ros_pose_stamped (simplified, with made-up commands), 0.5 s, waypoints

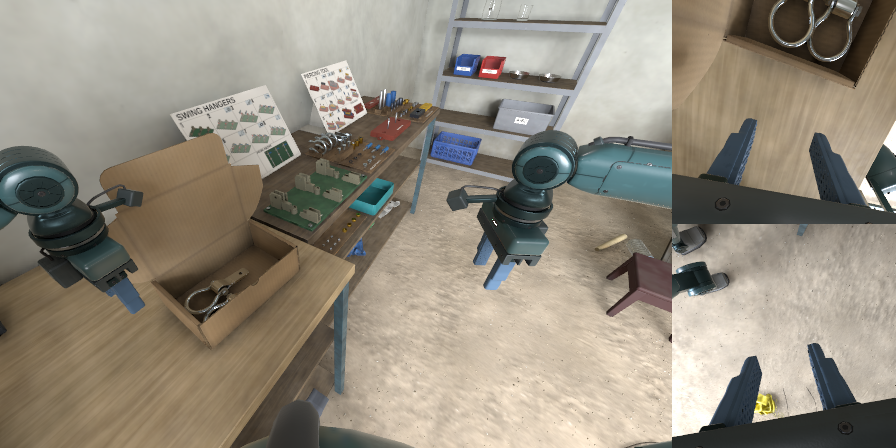R 403 -307 170, 0 1 -100, 98 -18 0, 44. L 418 290 175, 2 3 -100, -60 -80 -3, 50. Base. Camera 114 -10 537, 77 -9 -63, -12 -99 0
right_pose: {position: {x: 0.4034, y: -0.3074, z: 0.1697}, orientation: {x: -0.768, y: -0.641, z: -0.003, w: 0.002}}
right_gripper: {position: 0.0441}
left_pose: {position: {x: 0.4180, y: 0.2898, z: 0.1749}, orientation: {x: -0.948, y: 0.317, z: -0.004, w: 0.017}}
left_gripper: {position: 0.0502}
base: {forward: 0.0000, left: 0.0000, turn_left: 0.000}

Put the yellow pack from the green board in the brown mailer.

right_pose: {position: {x: 0.4035, y: -0.3075, z: 0.1696}, orientation: {x: -0.768, y: -0.641, z: -0.003, w: 0.002}}
left_pose: {position: {x: 0.3881, y: 0.4078, z: 0.1992}, orientation: {x: -0.959, y: 0.282, z: -0.001, w: 0.025}}
left_gripper: {position: 0.0559}
base: {forward: 0.0001, left: 0.0000, turn_left: 0.000}
